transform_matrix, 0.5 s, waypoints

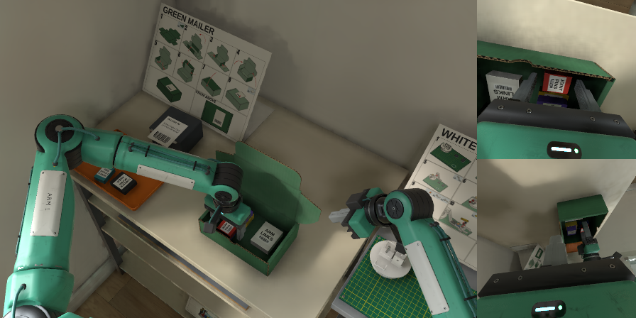R 665 -38 970, -1 63 -78, -100 0 0, 0. L 556 199 833, 1 1 -100, -1 100 1, 70. Base. Camera 81 -187 1896, 50 37 -78, 59 -81 0
right matrix: 0.000 -1.000 -0.006 0.665 -0.780 -0.004 0.625 -0.038 -0.625 0.005 -0.780 0.970; gripper: 0.000
left matrix: -1.000 -0.008 0.005 0.556 -0.008 1.000 0.009 0.199 -0.005 0.009 -1.000 0.833; gripper: 0.070
base: 0.000 0.000 0.000

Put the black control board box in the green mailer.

right matrix: -0.005 -1.000 -0.007 0.665 -0.785 0.000 0.619 -0.038 -0.619 0.009 -0.785 0.970
left matrix: -1.000 -0.014 0.002 0.553 -0.014 1.000 0.008 0.221 -0.002 0.008 -1.000 0.923
base: 0.000 0.000 -0.001
